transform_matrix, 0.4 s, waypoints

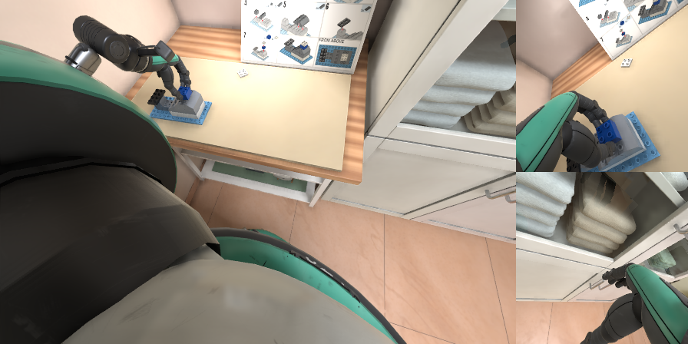R 527 -359 115, -1 0 -100, 99 -17 -1, 96, tips 15 -12 123, 21 106 124, 4 106 125, -13 107 122, -28 104 102. L 347 502 99, 1 0 -100, -93 -37 -1, 26, tips 16 -25 124, 24 -65 125, 6 -65 125, -10 -43 56, -22 -42 51. Base. Camera 112 39 465, 32 30 -90, 56 -82 -8
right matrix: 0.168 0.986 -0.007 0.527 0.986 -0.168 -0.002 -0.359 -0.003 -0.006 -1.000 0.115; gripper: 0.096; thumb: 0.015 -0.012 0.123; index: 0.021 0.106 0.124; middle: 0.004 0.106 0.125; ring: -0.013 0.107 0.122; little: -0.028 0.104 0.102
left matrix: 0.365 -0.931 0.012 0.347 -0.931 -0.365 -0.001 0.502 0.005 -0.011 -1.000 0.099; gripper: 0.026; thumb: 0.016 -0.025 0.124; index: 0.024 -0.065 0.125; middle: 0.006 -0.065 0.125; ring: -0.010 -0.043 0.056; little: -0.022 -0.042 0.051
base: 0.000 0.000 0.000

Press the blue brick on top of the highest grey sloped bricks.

right matrix: 0.168 0.986 -0.006 0.527 0.986 -0.168 -0.002 -0.359 -0.003 -0.006 -1.000 0.115
left matrix: 0.362 -0.932 0.012 0.347 -0.932 -0.362 -0.001 0.503 0.005 -0.011 -1.000 0.096; gripper: 0.011; thumb: 0.020 -0.056 0.113; index: 0.022 -0.048 0.120; middle: 0.005 -0.051 0.119; ring: -0.011 -0.042 0.056
